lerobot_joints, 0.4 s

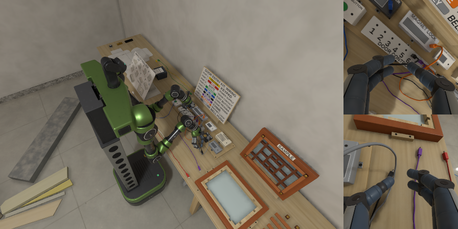R joints -7 -2 124 -33 -91 152, 448 -332 78, -16 -69 -71, -96 -6 27, 22, tips 0 -20 145, 12 19 147, -12 19 147. L joints -31 21 120 6 -92 154, 544 -35 181, 29 6 -96, 57 -81 12, 22, tips 0 20 146, 12 -19 147, -12 -19 147. Torso joints 558. Base. Camera -102 -810 1360, 33 52 -79, 85 -53 0
{"right_j1.pos": -6.6, "right_j2.pos": -1.6, "right_j3.pos": 124.1, "right_j4.pos": -33.0, "right_j5.pos": -91.1, "right_j6.pos": 152.0, "right_grip.pos": 17, "right_thumb_x.pos": 0.0, "right_thumb_y.pos": -19.9, "right_thumb_z.pos": 145.0, "right_index_x.pos": 11.5, "right_index_y.pos": 19.2, "right_index_z.pos": 146.8, "right_middle_x.pos": -11.5, "right_middle_y.pos": 19.1, "right_middle_z.pos": 146.6, "left_j1.pos": -30.7, "left_j2.pos": 21.0, "left_j3.pos": 120.1, "left_j4.pos": 6.2, "left_j5.pos": -92.0, "left_j6.pos": 154.0, "left_grip.pos": 17, "left_thumb_x.pos": 0.0, "left_thumb_y.pos": 19.9, "left_thumb_z.pos": 145.6, "left_index_x.pos": 11.5, "left_index_y.pos": -18.6, "left_index_z.pos": 146.6, "left_middle_x.pos": -11.5, "left_middle_y.pos": -19.0, "left_middle_z.pos": 146.6, "t1.pos": 558.4, "forward.pos": 0.0, "left.pos": 0.0, "turn_left.pos": 0.0}

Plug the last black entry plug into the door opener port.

{"right_j1.pos": -6.6, "right_j2.pos": -2.2, "right_j3.pos": 123.5, "right_j4.pos": -33.0, "right_j5.pos": -90.1, "right_j6.pos": 152.6, "right_grip.pos": 18, "right_thumb_x.pos": 0.0, "right_thumb_y.pos": -20.0, "right_thumb_z.pos": 145.0, "right_index_x.pos": 11.5, "right_index_y.pos": 19.5, "right_index_z.pos": 146.5, "right_middle_x.pos": -11.5, "right_middle_y.pos": 19.5, "right_middle_z.pos": 146.6, "left_j1.pos": -30.9, "left_j2.pos": 20.6, "left_j3.pos": 120.5, "left_j4.pos": 4.9, "left_j5.pos": -92.3, "left_j6.pos": 153.3, "left_grip.pos": 17, "left_thumb_x.pos": 0.0, "left_thumb_y.pos": 20.0, "left_thumb_z.pos": 145.6, "left_index_x.pos": 11.5, "left_index_y.pos": -18.9, "left_index_z.pos": 146.7, "left_middle_x.pos": -11.5, "left_middle_y.pos": -18.7, "left_middle_z.pos": 146.5, "t1.pos": 558.5, "forward.pos": 0.0, "left.pos": 0.0, "turn_left.pos": 0.0}
